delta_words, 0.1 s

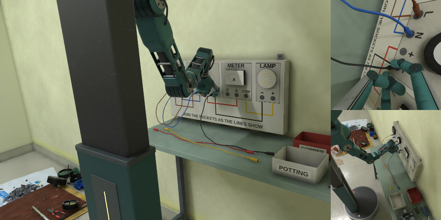R 194 323 1386, 32 71 62, 63 -65 42, 32, tips 0 30 107, 19 11 153, -19 11 153. Base. Camera 1357, -2 26 96, 100 9 0

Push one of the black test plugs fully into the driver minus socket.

R down 1 away 1 close 3t500500500i496497500m504498500 B500500500
